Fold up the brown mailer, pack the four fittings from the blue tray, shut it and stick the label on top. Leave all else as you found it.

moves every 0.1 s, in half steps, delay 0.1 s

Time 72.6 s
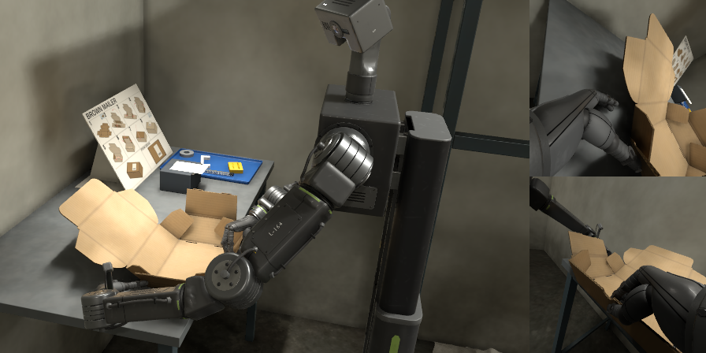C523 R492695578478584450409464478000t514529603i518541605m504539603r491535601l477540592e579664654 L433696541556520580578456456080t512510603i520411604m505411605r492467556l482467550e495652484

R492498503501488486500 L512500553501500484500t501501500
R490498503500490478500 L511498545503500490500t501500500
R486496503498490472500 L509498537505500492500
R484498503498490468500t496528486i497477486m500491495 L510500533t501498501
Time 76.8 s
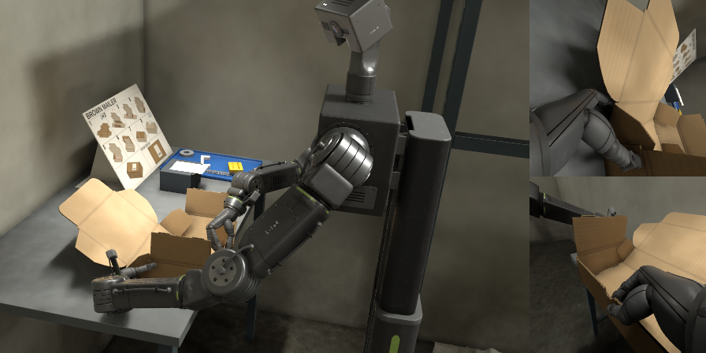C523 R485694579518582446405500468000t514528603i517541605m504537603r491535600l477540592e554660663 L436696557559508580570445454080t513508603i520411604m505411605r492467556l482467550e494655491

L537468493509486491500e544510443
Rt494530485m501495497 L541466493509488493500
Ri498478487m501495497 L542468495504492494500t503497502i500502501m500503500
Ri498477486 L542474495t504500500i500501500m501500500
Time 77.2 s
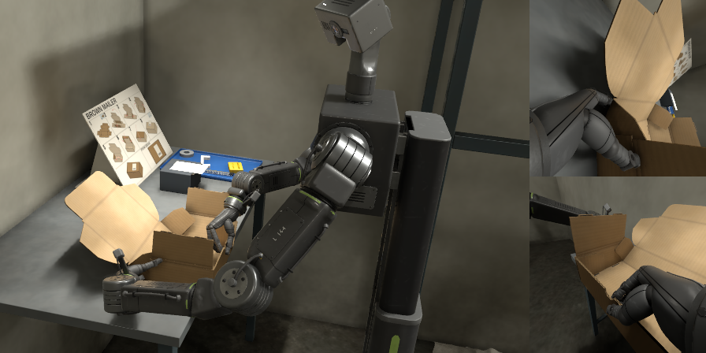C523 R485693579518582446405500468000t513528603i517540605m503536602r491535600l477540592e554659663 L440691556554502584571444456080t512507603i520410604m505411605r492467556l482467550e501656483

Rm501496498 L542478497502496500500t504497502i500503501m500503500
Rt494531484m500498499 L544482497502494502500t503500500i500501500m500499500
L546486497502490504500t502496502i499503501m500504501
Rm501496497 L542492501497484508500t501499500i499501501m500502501
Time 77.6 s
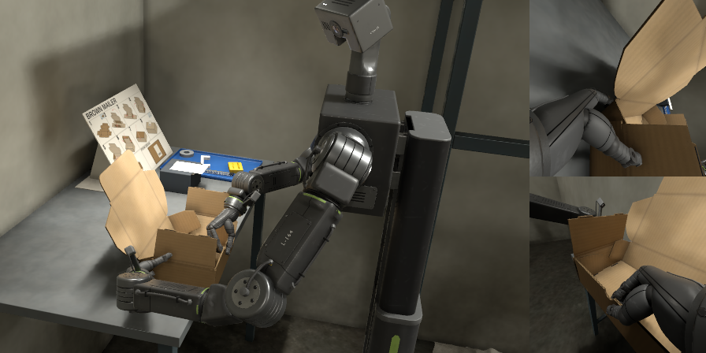C523 R486694579518582446405500468000t513528604i517540605m503536602r491535600l477540592e554659663 L447688554552501586572445457080t515506604i520412604m505410605r492467556l482467550e507657476

Rm500497498 L534498506493476512500t500496501i500502501m500507501
L527502512491470519500t499500499i500499500m500504501
Rm501496498 L525504518488466527500t498497500i501500500m500507501
L523508518488468531500t497501499i500498499m499503501
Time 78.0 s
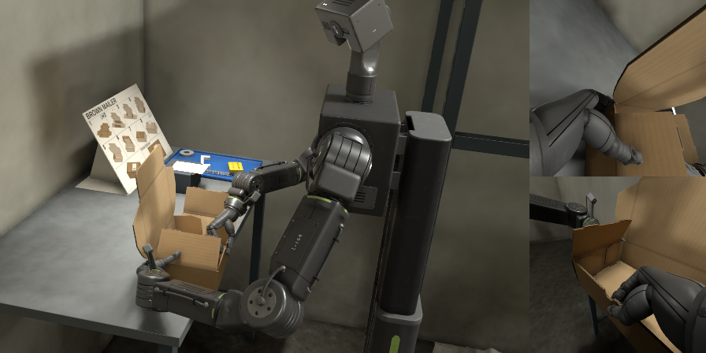C523 R486694579518582446405500468000t512528604i517540605m503536602r491535600l477540592e554659663 L451687554541506591579448468080t517506604i520413605m506410605r492467556l482467550e515657469

L523510516488474533500t496499500i500498499
L517510511490482529500t494499500
L515512511492490523500t493498501
L513510509495494518500t492499500i500498499m500499500
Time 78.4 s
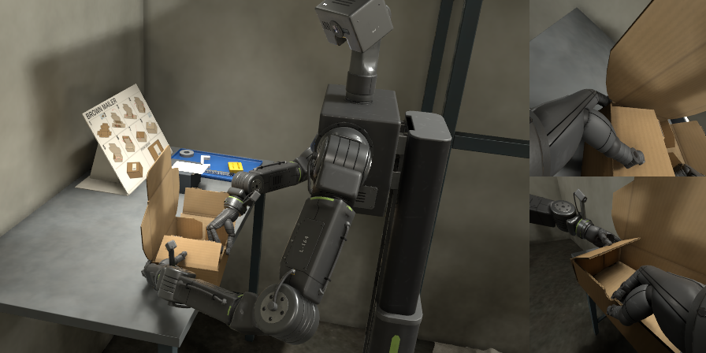C523 R486694579519582446405500468000t512527604i517539604m503536602r491535600l477540592e554659663 L453689556524518595591461484080t518506603i520412605m505412605r492467556l482467550e520656465

Lt491499500m501498500
Rm501498498 L510506507t490499499i501498499r499499500
Lt489500499
Rt496531484m500499499 Lt488500499
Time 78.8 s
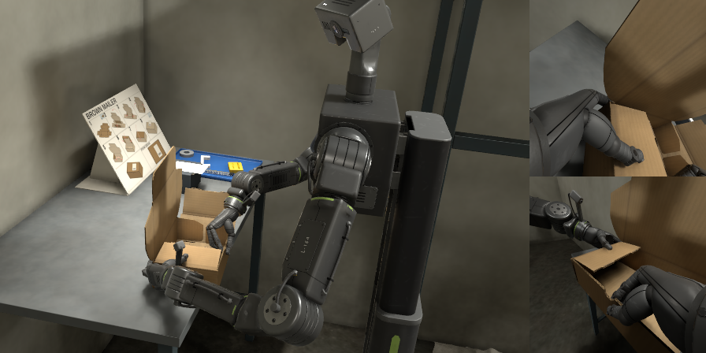C523 R486694579519582446405500468000t512527604i517539604m504536602r491535600l477540592e554659663 L453690557520522596594467488080t518505604i519411604m505411606r492466556l482467550e522656464

Rm499501501 Lt488500499r500500499
Lt487500499
Rm500498499 Lt487500499
Rt498531485i498480488m500495497 Lt486500499
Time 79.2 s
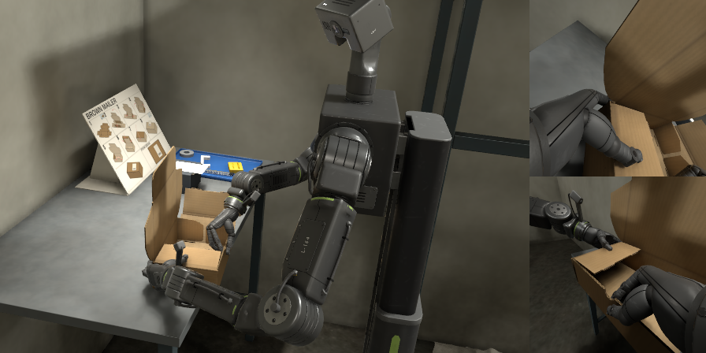C523 R486694579519582446405500468000t513528604i517539605m504537603r491535600l477540592e554659663 L453690557520522596594467488080t517504603i520411604m506411606r491466556l482467550e522656464

hold
Ri498479487m500497498 Lt486500499
hold
hold
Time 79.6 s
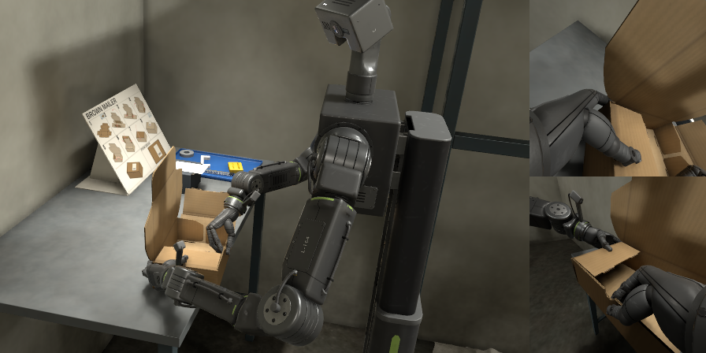C523 R486694579519582446405500468000t513527604i517539604m504536602r491535600l477540592e554659663 L453690557520522596594467488080t515504604i520411604m506411606r491466555l482467550e522656464

Lt487500498
Lt487500498i500498499r500501500
Lt487500498
hold
Lt487500498
Lr500500499
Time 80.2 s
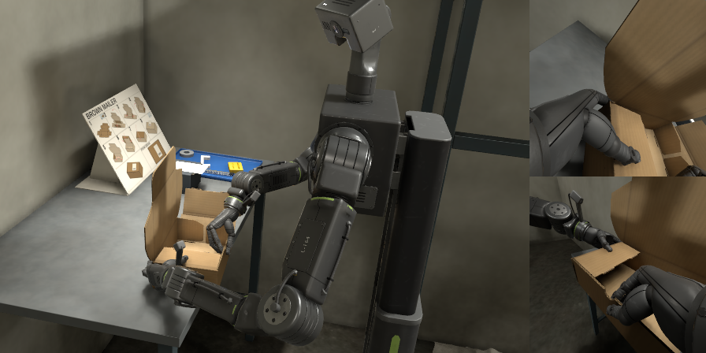C523 R486694579519582446405500468000t513527604i517539604m503536602r491535600l477540592e554659663 L453690557520522596594467488080t514503604i520411604m506411606r492466556l482467550e522656464

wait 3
Rt497531484m501499499 Lt486500499
hold
Li501497498
Lt486500498
Rm500499500
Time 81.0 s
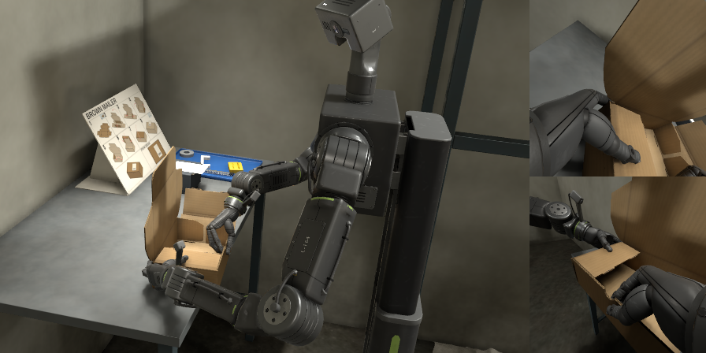C523 R486694579519582446405500468000t513527604i517539604m504536602r491535600l477540592e554659663 L453690557520522596594467488080t513503605i520411604m506411606r492466556l482467550e522656464

Li500497498
Lt487501497i500497498
Lt486501497i500497498r500501498
Li500497498
Rt498520492i499487493 Lt489501498
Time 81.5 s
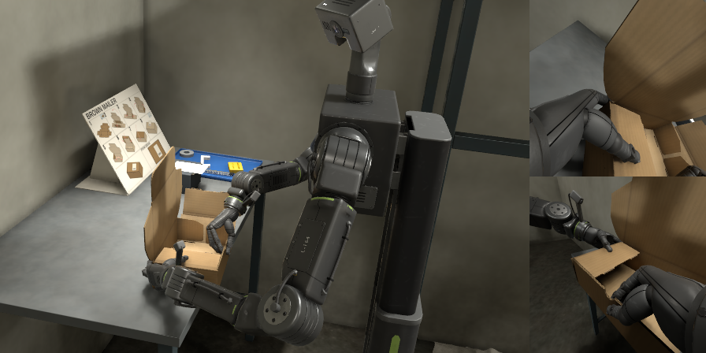C523 R486694579519582446405500468000t513528604i517539604m504536603r491535600l477540592e554659663 L453690557520522596594467488080t513504604i520410604m506411606r492466556l482467550e522656464

Rt499504499i500498499m500499500 Lt488501498
Rt500499500i500501500m500501500r500501500l500501500 Lt493501499r500500499
Rt499499500i500502500m500502500r500502500l500502500 Lt491501498i501497498
Rt499500499i500503500m500503500r500503500l500503500 Lt495502498
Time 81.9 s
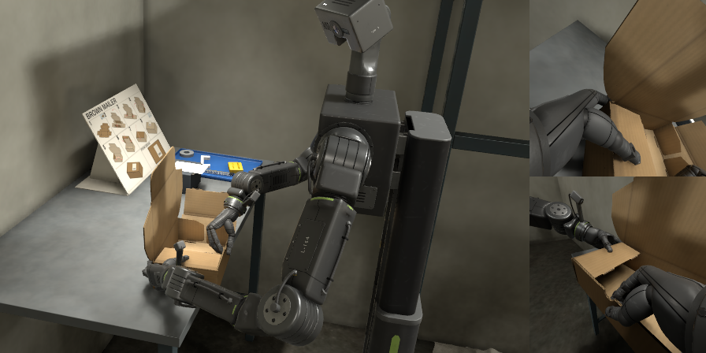C523 R486694579519582446405500467002t514524604i517540604m504536603r491535600l477541592e553659663 L454690557520522596594467488080t514505604i520410604m506411606r492467555l482467550e522656464

Rt499500499i500503500m500504500r500503500l500503500 Lt493502498
Rt500496499i500511500m500511501r500509501l499510500 Lt498502499
Rt500491500i500515501m500514502r500517502l500516500 Lt499502499
Rt499491500i500514501m500513502r499515502 Lt497501499
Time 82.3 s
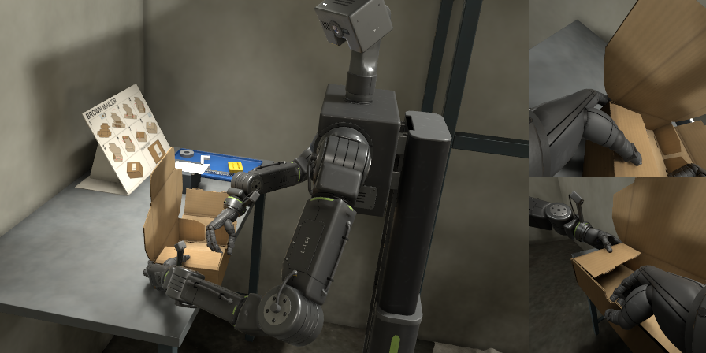C523 R485694579519582446406500467014t513519604i517547604m504544603r491542601l477548592e553659663 L454690557520522596594467488080t516506604i520409604m506411606r492466555l482467550e522656464

Rm499511502r499509500l500507500 Lt494500499r499500501
Rr499508500l500505500 Li500497498
Li500497498
Rt499501501m500502500
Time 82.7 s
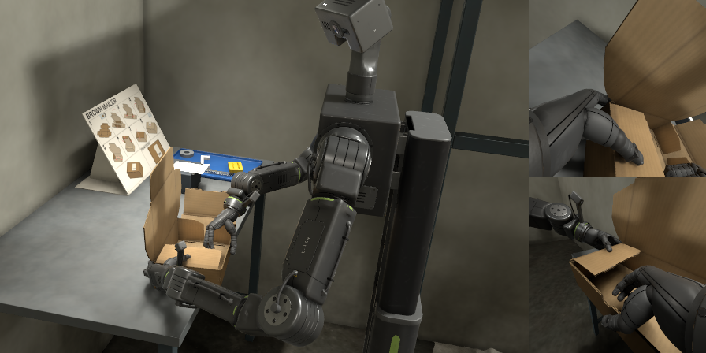C523 R485694579519582446405500467034t513512604i517558605m503557605r490557602l477560592e553659663 L454690557520522596594467488080t517507603i520409604m506411606r491467555l482467550e522656464

Rt499503501
hold
Rt500505500 Li500498499r500499501
R504490500500502500500t500506500i500498500m500499500r500497500l500497500
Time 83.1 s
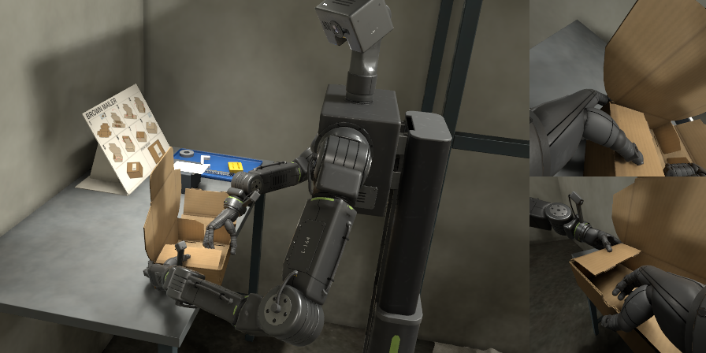C523 R485694579519582446405500467034t513512605i517558605m503559605r490559602l477561592e553659663 L454690557520522596594467488080t517507603i520409604m506411606r491467555l482467550e522656464

R512464497500508502500t500511498i500495499m500497499r500494500l500494500
R517438493500514504500i500496499m500498499
R514416495501512508500t500504499i500501500m500502500r500501500l500501500 Lr501500500
R503412492501502516500t500497501i500507501m500506501r500508500l500507500
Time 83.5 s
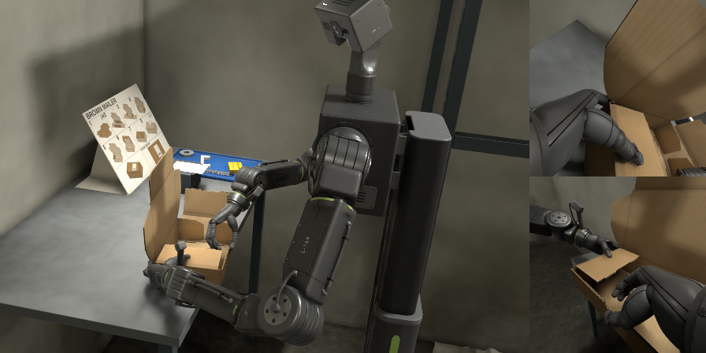C523 R487688578515582445404499472022t513521603i517554604m503557604r490554602l477556592e555660663 L454690557520522596594467488080t517507603i520409604m506411606r491466556l482467550e522656464

R485426481504482532500t500490501i501513501m500511501r500510500l500511500
R470446468507466547500t500494501i501507500m500505500l500507500
R461462455508456557500t500492500i500508500m500507500r500509500l501507500
R457470451508454561500t500498500i500502500m500501500r500503500l500503500
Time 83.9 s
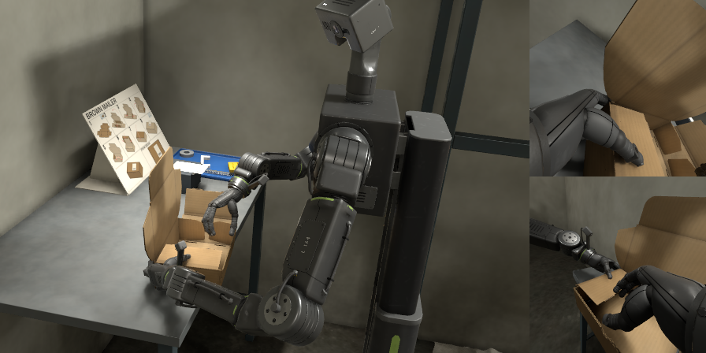C523 R484676575505585448409482463039t513514605i518565605m503565605r489564602l477566592e552659663 L454690558520522596594467488080t517507603i520409604m506411606r492466556l482467550e522656465

R456474449507452563500t500493500i500506500m500506500r500507500l500507499
R458478449507450563500t500498500i500502500m500502500r500502500l500503499 Lr499500500
R464488447504448560500t500493500i500507500m500507500r500508500l501505500e417462504 Li500498499
R476500446500444552500t500497500i500503500m500503500r500503500l500503500
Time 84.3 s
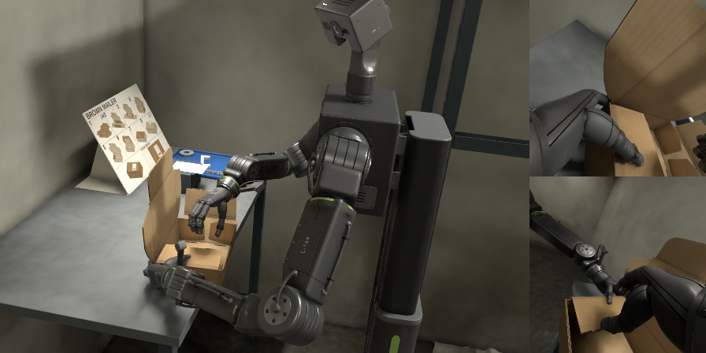C523 R476672567488587451434457439049t512509605i518570605m503570605r489570602l477572592e541657662 L454690557520522596594467488080t517508603i520409604m506411606r492466556l482467550e522656465

R490516449495442540500t500494500i500505500m500505500r500505500l500505499e403432511
R495528458494442530500t500498500i500501500m500501500r500501500l500501500e416446496
R498540468494452522500t500496500i500504500m500504500r500504500l500504499 Li500499499
R502546478497462518500 Li500499499
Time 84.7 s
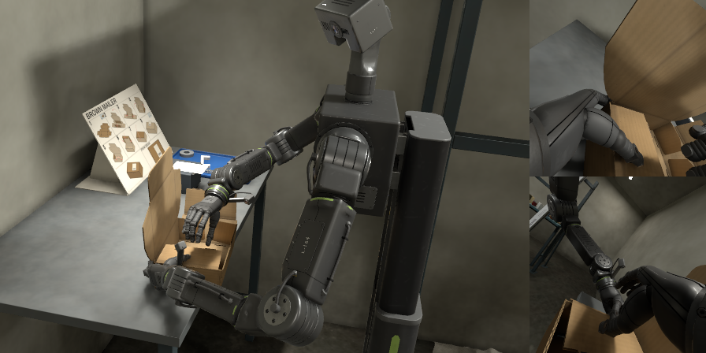C523 R474675558486583445469444423059t512504605i518575606m503575605r489575602l477576591e527648663 L454690557520522596594467488080t517508603i520409604m506411606r491466556l482467550e522656464

R505538486497476512500i500502500r500502500 L499492482504500506500i500498499
R507522492500486506500t500498500i500502500m500502500r500502500l500502499 L495482458505498512500t494498500
R503514492518490499500i500501500 L489470427501500516500t498499500
R497518486540486495500t500499500i500500499m500499500r500500499 L487462405493504518500t498499500i501497498
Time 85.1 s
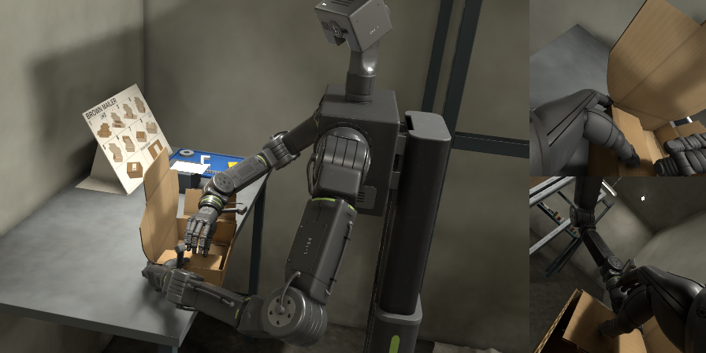C523 R474680556489581443483442421064t513502605i518578606m503578605r489578602l477577591e524650659 L453689554519521596595471488080t512507603i520410604m506411606r491466556l482467550e524657464

R491526483559486492500i500499500m500499500r500499500 L484456385481510519500t502503501i500499500
R489532483563488491500t500499500l499499500 L483456370471516518500t503504501i501500500
R487536489561494492500t499501500i500498500r500497500 L488464397473514514500t501504500i500501500
R489540491557496494500t499511500i500492500m500497500r500494500l499498500e434460445 L494478439i500501500e492456467
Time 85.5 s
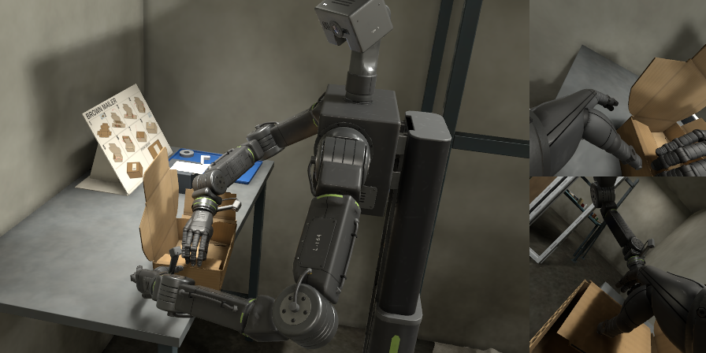C523 R473685554497595469488469406063t514502605i518577605m503577605r489578602l477575592e512642655 L451682534521533592597479485080t514509604i520411604m506411606r491466556l482467550e527650455

R492538495546498495500t500523499i499487500m500494500r500494500l500499500 L499490480e493480487
R496536498534500496500t501530495i499484499m500491499r500495500l500499499 Le494494498
R498532498522500498500t502529493i500484498m500489499r500494500l500497499
R500530496516500499500t502526491i500482497m500490498l499501500
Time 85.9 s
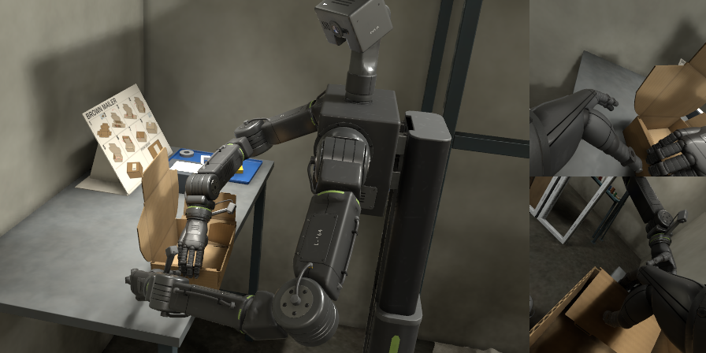C523 R471691553500600494488494401034t514522604i517568605m503570605r489571602l478571593e503637647 L450681529523538590597480484080t512511603i520411604m506411606r491466556l482467550e527644451

R500526496t501518493i500479496m500489499r500496500
R502522494t500507498i499481496m500490499r500492500l499503499
R502520494t499500501i500488498r500487500l500502499
R503520492t499498501m500497500l500503499
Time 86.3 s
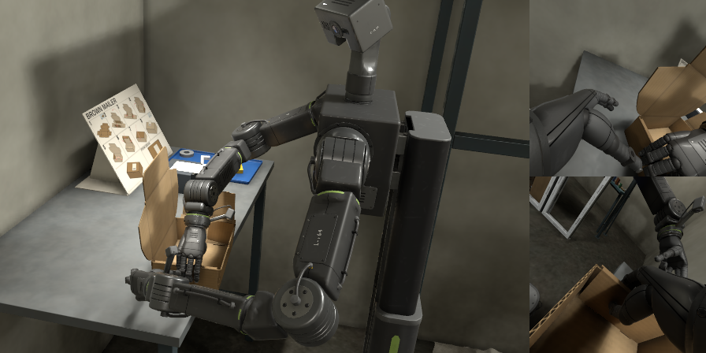C523 R471695553500600500488500401012t514533601i517557604m503558604r489563602l477572593e501637643 L450681529523538590597480484080t512511603i520411604m506411606r491466556l482467550e527644451

R503522492i500495500m500500501
R501518492t500506499i500494499m500500501r500497500
R503514492t502516495i499492498m500496499r500499500l500502499
R503510492t502520493i500491497m500494498r500498499
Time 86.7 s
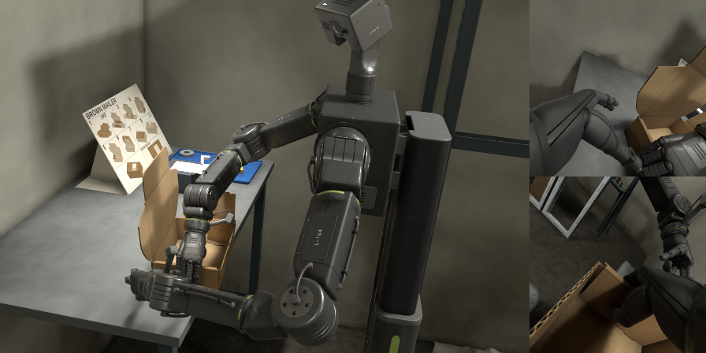C523 R471698551500600500488500401016t513527603i518554605m503557605r489555602l477573592e501638641 L450681530523538590597480484080t512511603i520411604m506411606r491466556l482467550e526644451

R503510492t504527487i499486495m500493497r500497499l500501500
R503510490t504527487m500494498
Rt504528487i499484495m501493498
R503506492t504526488r500497499
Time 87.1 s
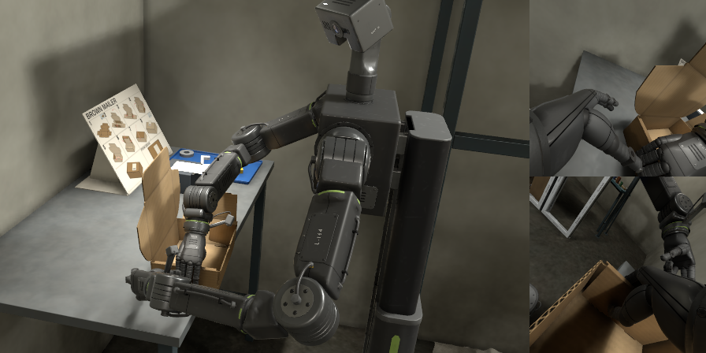C523 R471698550500600500488500401011t513531602i517553604m503554603r489554602l477573592e501639640 L450681530523538590597480484080t512511603i520411604m506411606r491466556l482467550e526644451

R502504494t504523489i500485494r500497499
R502502496t504521490i501483494m500493498r501496499
R502498496m500493498
hold
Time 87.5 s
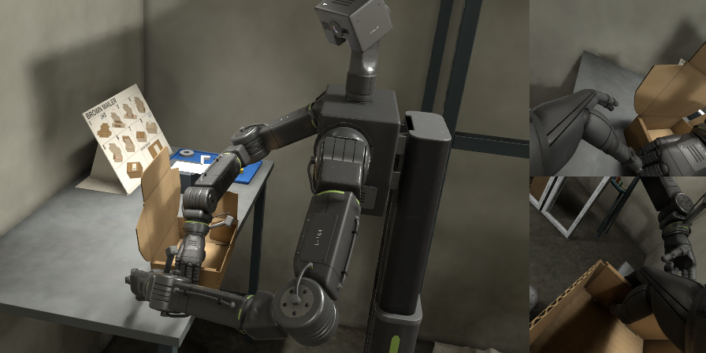C523 R471698549500600500488500401004t514534601i518550604m504551603r490551601l477574592e501639639 L450681530523538590597480484080t512511603i520411604m506411606r491466556l482467550e527644451

R504496496t503523489m500493498
R504494498t503524488i497484494
R504492498
R502492500t503525487i497483493m500492497
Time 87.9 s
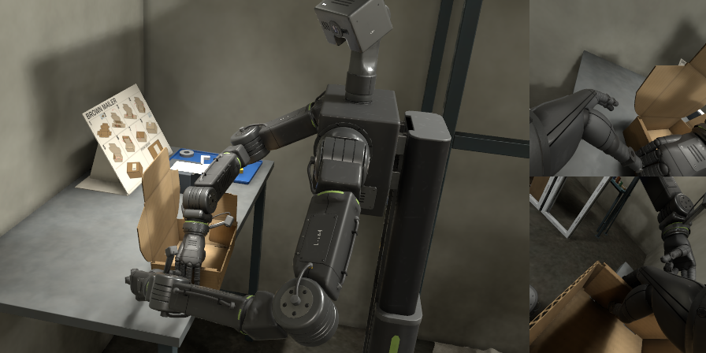C523 R471698549500600500488500401004t515534602i519550605m504550604r490551601l477574592e501639639 L450681529523538590597480484080t512511603i520411604m506411606r491466556l482467550e527644451

R502492500500500500500i497482492m500491496
hold
hold
hold
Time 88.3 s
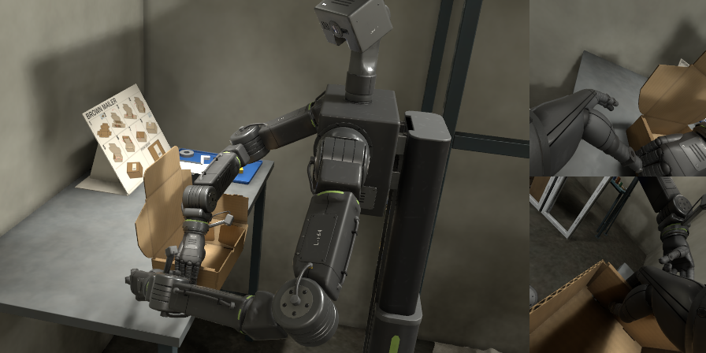C523 R471697549500600500489500401003t514534602i513550605m503549604r490549601l477574592e501639639 L450681529523538590597480484080t512511603i520411604m506411606r491466556l482467550e527644451

Ri503480492r500499500
hold
R504498502t500525487i501479491m501493497r500499500
R506498504 L504498502
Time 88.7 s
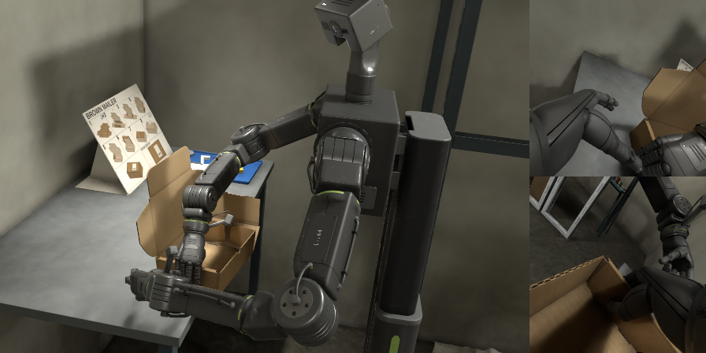C523 R471697549500600500488500401003t518533603i522550606m503548603r490548601l477574592e501639639 L450681529523538590597480484080t512511603i520411604m506411606r491466556l482467550e527644451

hold
hold
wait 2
Ri498481491r500498499
Li499500500m499500500r500501507l500501502
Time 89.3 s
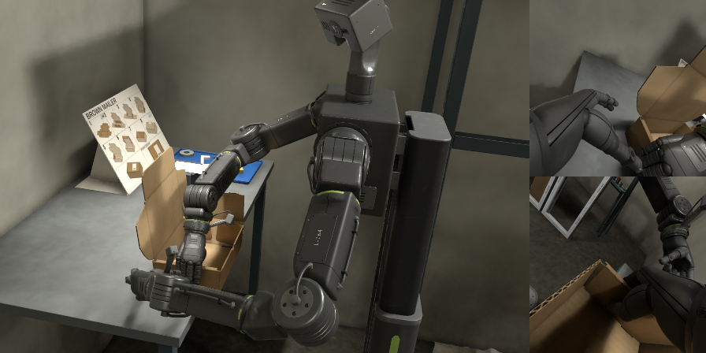C523 R471697549500600500489500401003t516533603i518550605m503549604r490549601l477574592e501639639 L450681530523538590597480484080t512511603i520411604m506411606r491466556l482467550e527644451

Li498500500r499494530l501502516
Rt498527485 Lm498500500r498473544l498486536
Lr498450537l494456536
Lr499454517l492447519
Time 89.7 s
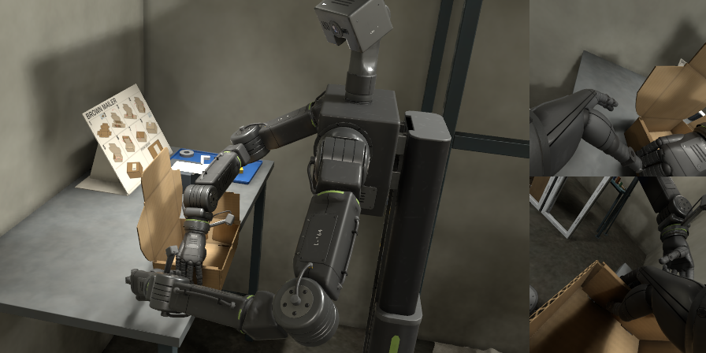C523 R471697549500600500488500401003t517532604i524548605m504549604r490549601l477574592e501638639 L450681530523538590597480484080t512511603i518411604m504411606r491461586l483469569e527644451

Lr500470502l496464502
Lr500486498l500483494
Ri493481490 Lt500498501i499504501m500501500r500499499l501503501
R502504500 L506496500495514514500t500493501i499511501m500507499r500508500l501511503
